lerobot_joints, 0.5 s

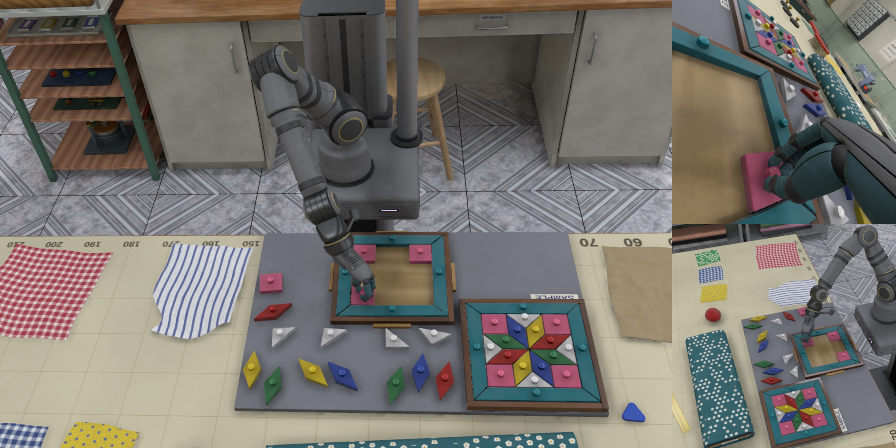R joints -119 -35 -115 122 -14 15 -36, 469 59 42, 0 0 -100, 75 66 0, 8, tips 12 29 105, 20 49 106, 5 49 105. Torso joints 540. Base. Camera 1477 152 1270, -70 -9 -71, -6 100 -7
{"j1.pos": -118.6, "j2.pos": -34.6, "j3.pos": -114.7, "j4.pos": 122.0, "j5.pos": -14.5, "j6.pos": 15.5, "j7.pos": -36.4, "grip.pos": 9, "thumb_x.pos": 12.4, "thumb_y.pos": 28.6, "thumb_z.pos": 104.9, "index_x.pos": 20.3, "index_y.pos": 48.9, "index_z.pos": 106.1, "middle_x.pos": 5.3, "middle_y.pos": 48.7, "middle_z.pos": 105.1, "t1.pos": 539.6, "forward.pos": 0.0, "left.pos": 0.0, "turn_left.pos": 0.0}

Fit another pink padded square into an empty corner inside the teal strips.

{"j1.pos": -117.0, "j2.pos": -33.7, "j3.pos": -112.8, "j4.pos": 121.8, "j5.pos": -13.8, "j6.pos": 17.0, "j7.pos": -36.4, "grip.pos": 24, "thumb_x.pos": 12.4, "thumb_y.pos": 21.3, "thumb_z.pos": 104.7, "index_x.pos": 20.5, "index_y.pos": 57.0, "index_z.pos": 105.7, "middle_x.pos": 5.3, "middle_y.pos": 53.3, "middle_z.pos": 105.3, "t1.pos": 539.4, "forward.pos": 0.0, "left.pos": 0.0, "turn_left.pos": 0.0}
